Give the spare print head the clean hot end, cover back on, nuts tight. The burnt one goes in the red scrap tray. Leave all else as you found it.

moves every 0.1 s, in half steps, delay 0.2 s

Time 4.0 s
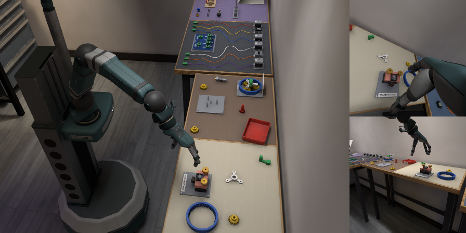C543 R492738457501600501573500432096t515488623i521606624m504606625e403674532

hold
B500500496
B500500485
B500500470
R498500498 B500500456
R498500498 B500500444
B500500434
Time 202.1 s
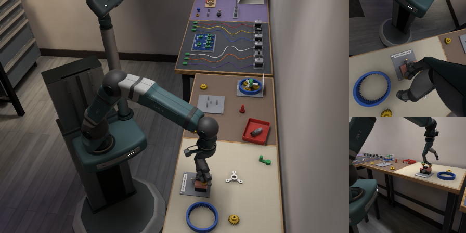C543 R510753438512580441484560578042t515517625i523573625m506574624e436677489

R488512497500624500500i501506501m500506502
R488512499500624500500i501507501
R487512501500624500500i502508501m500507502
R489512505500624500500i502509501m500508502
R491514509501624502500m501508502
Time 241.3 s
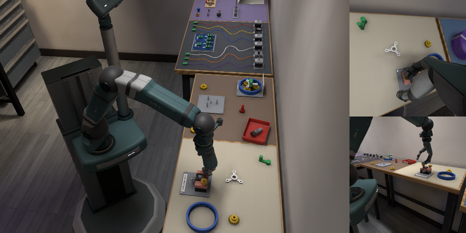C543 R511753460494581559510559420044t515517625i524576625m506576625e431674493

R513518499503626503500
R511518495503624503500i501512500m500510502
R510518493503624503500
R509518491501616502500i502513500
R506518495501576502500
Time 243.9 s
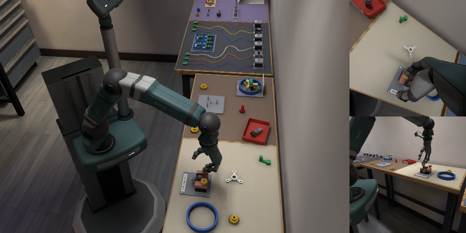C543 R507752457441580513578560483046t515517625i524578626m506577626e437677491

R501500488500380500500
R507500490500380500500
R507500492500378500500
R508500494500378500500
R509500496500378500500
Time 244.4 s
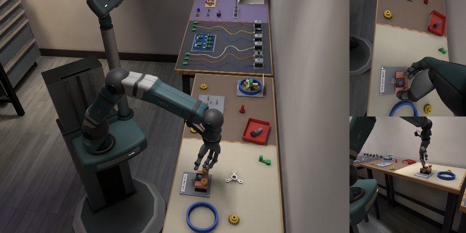C543 R509752451468580449543560568046t515517625i523577626m506577626e437677493

R511500500500378500500
R512502501500386500500
R508514499500428500500
R503524497501482502500
R497518497500546500500
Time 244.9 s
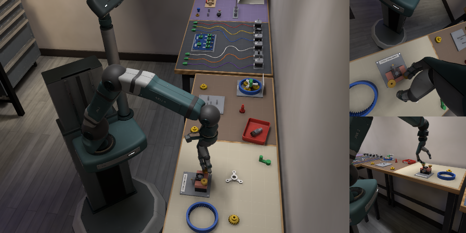C543 R514752451523580444470560574046t515517625i523577626m506577626e434675495

R492516493500596500500i501504501
R490514493500618500500i501506501m500505502
R489514496500622500500i501507501m500506502
R488512499500624500500i502508501m500507502
R487514501500624500500i502509501m501508502
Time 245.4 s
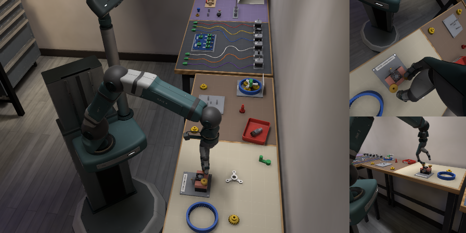C543 R510754451480580443527560575041t515517625i523572625m506573624e437677493

R488514503500624500500i502510501m501508502
R489514505501626502500i502511501m501509502
R493514508501626502500i502511501m500509502
R494514511501624502500i502512501m500510502
R497514512501624502500
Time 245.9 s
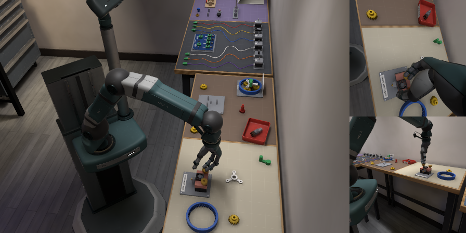C543 R507754455441580493580559508042t515517625i523573625m507574624e437677491

R500514511503624503500i502513501m500510503
R505516511503624503500m500510503
R507516510503624503500i502513501m500511503
R510516508503624503500i503514500m500511502
R511516506503624503500m500512502
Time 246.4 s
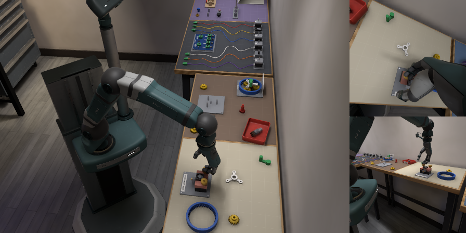C543 R509754459464581546551559437043t515517625i523575625m506575625e433675492

R512516503503624503500i503514500
R513516501503624503500i503514500
R514516496503624503500m500512502
R513516494501624502500
R511518491501624502500i503514501m500512502
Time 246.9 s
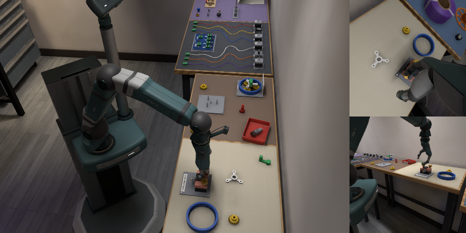C543 R514753460527580554466560428045t515517625i524576625m506576625e430673494

R508518490501616502500
R506518493501574502500
R503518497500530500500
hold
hold
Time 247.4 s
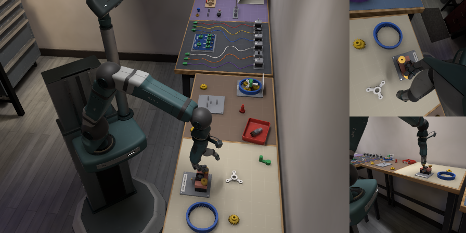C543 R517753457558580515423560480045t515517625i524577625m507577625e430673495

R501506497
R499494498500494500500
R495494502500452500500i502514500
R492498506500408500500i501510500
R492502506500384500500i500506500m500502501
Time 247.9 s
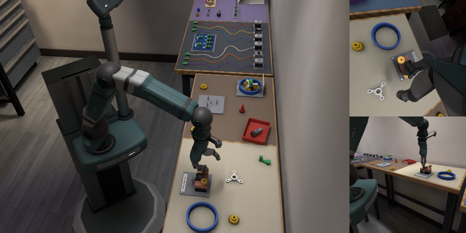C543 R517752457556580523426560470052t515517625i525584626m506585627e429673495

R494504505500380500500i500503500m500500501
R493504503500378500500i500501500m500497500
R492506501500378500500i501499500m500496499
R491504500500378500500i501497500m500494499
R491504500500378500500i501497500m500494499
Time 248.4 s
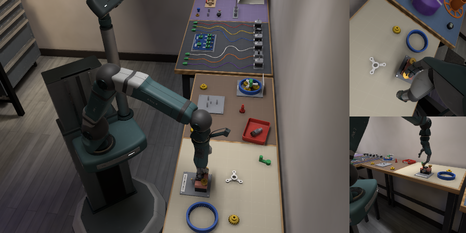C543 R512752460506580560492560421053t515517624i524585626m506584627e431674493

R489502496500378500500i500496500m500496499
R490502493500378500500i499496499
R492500493500380500500i499496499m500499499
R494500492500378500500
R498500490500378500500
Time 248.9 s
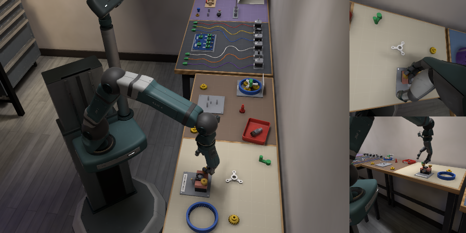C543 R508752458448580532568560458047t515517625i524579625m506578626e435676491

R500502489500378500500i500499500
R501500488500380500500
R501498488500380500500
R505500491500378500500
R507500492500378500500
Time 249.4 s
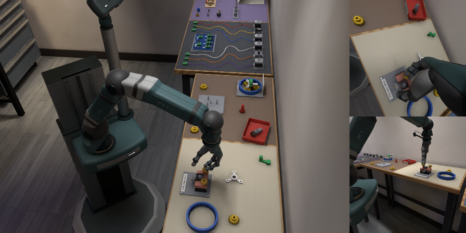C543 R508752453449580468568560543046t515517625i524577625m506577625e438677492

R508500494500378500500
R509500496500380500500
R511500500500378500500
R512504501500386500500
R508520499500428500500
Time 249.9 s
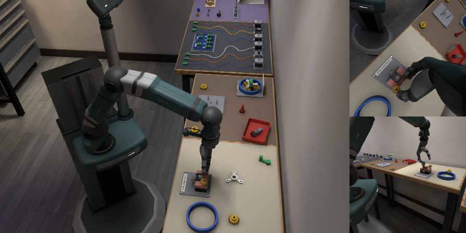C543 R512752450500580440500560580046t515517625i524577625m506577625e435675494

R504536494500482500500
R497530493500546500500
R492526488501594502500i500505502
R491524489501618502500i500508502m501507503
R489522490500626500500i501510502m501509504
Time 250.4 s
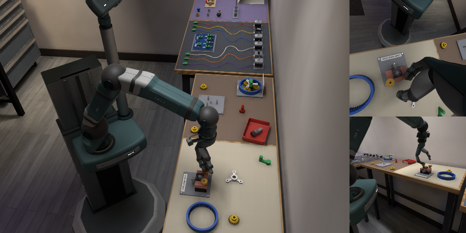C543 R513755451512580441484560578039t515517625i523571624m506571623e436676494

R486522493499626498500i501512502m501511504
R485522496500624500500i501513502m501512504
R485522500501624502500i501514502m502513504
R486524502501624502500i502515502m502514504
R487524506503626501500i502516502m502514504
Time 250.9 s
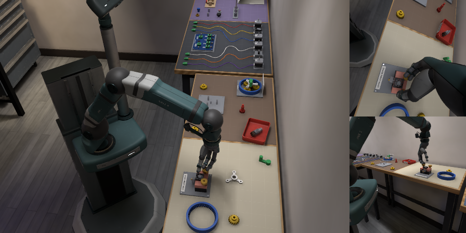C543 R508754453450580468568560542040t515517625i523571624m506572624e438677492

R489524509503624503500i502517502m502515505
R494526511504624505500i501518501m502516504
R497526512504626505500i501519501
R502528514504626505500m502516504
R507528515505624506500i501520500m502517503
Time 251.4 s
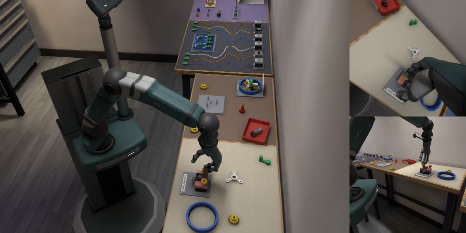C543 R508754458451582531569557456042t515517625i524573625m506574625e435676491

R508528512505622506500i502521500m502517503
R511528510505624506500m502517503
R511530510505624506500i503520500m501517504
R514532507504624505500
R515532504504624505500i503519499
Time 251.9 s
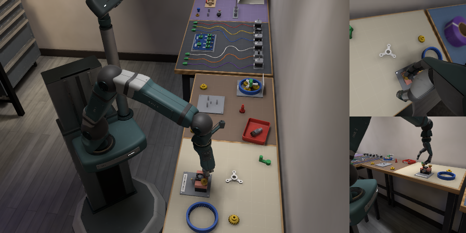C543 R512753460508580559493559420046t515517625i523577626m508578625e431674493

R514534502504626505500m500514504
R513534501504626505500i504518499m499514504
R513534499503618503500m498513504
R512534501501576502500
R510534502501532502500
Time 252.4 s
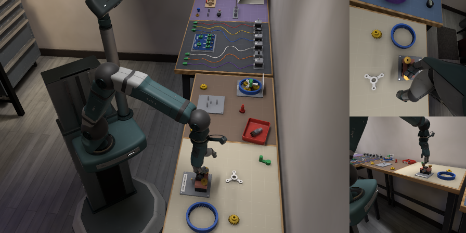C543 R516753457554580527429561464047t515517624i524578625m509578625e430673495

Rm497513503
R509534505m497513503
R507530506t500494500i502524498m496519502
R504512505t500483500i501537494m495534499
R502490504i501540493m495537498
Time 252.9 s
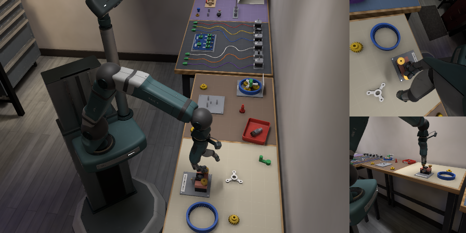C543 R516753456558580515422560481046t515517624i524577625m507577626e430673495

R495468504i501539491m495536496
R488450503i501530491m497528495
R484430507i499493503m501501499
R473422514499500498500t500499500i499479507m504483502
R463428521i499477507m504480502
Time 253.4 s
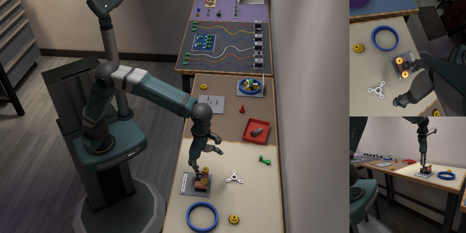C543 R516744457558580514422560481096t515500625i525620617m502617623e426671497

R460438523m502486501
R465454520
R475470513
R487486506i500499500
hold
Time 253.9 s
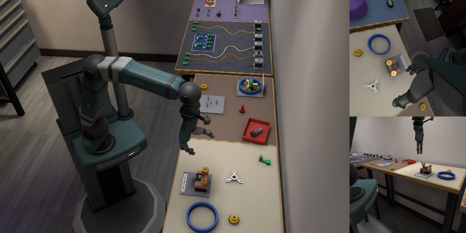C543 R506727463559580514423561481081t515499625i524595625m506595625e416667502

hold
hold
hold
hold
hold
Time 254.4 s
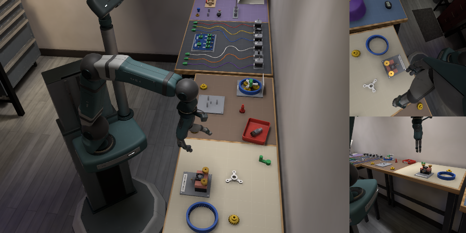C543 R506727463559580514423560481080t515499625i524594625m506595625e416667502

hold
hold
hold
hold
hold
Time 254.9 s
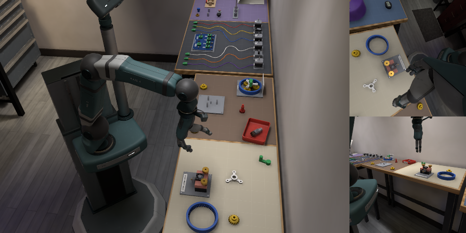C543 R506727463559580514423560481080t515499625i524594625m506595625e416667502

done
